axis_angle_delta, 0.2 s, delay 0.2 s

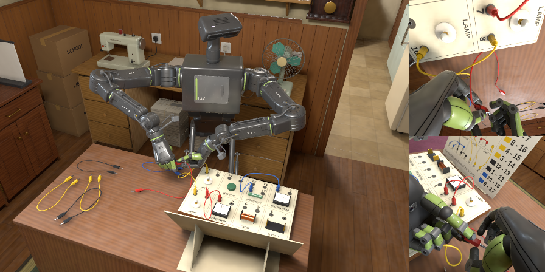R 426 -129 904, -23 32 -92, 94 30 -14, 12, tips 18 28 106, 17 67 107, 6 43 73, -10 41 64, -22 40 58. L 421 -108 916, 22 -97 -14, 15 -11 98, 0, tips 15 -36 125, 16 -57 126, 7 -45 63, -10 -43 55, -22 -42 51. Base. Camera 1494 65 1827, -81 -6 -58, -8 100 1

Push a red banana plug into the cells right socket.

right position: 1.9 -6.2 0.0; rotation: -0.77 -0.63 0.00 4.3; gripper: 1.2; thumb: -0.1 0.0 0.0; index: 0.0 0.0 0.1; middle: 0.0 0.0 0.1; ring: 0.0 -0.1 0.1; little: 0.1 0.0 0.1
left position: -0.2 1.7 0.4; rotation: 0.40 0.23 0.89 3.4; gripper: 0.0; thumb: 0.3 -2.5 -1.0; index: 0.5 2.5 -1.1; middle: 0.0 0.0 0.0; ring: 0.0 0.0 0.0; little: 0.1 0.1 0.0
base: 0.0 0.0 0.0
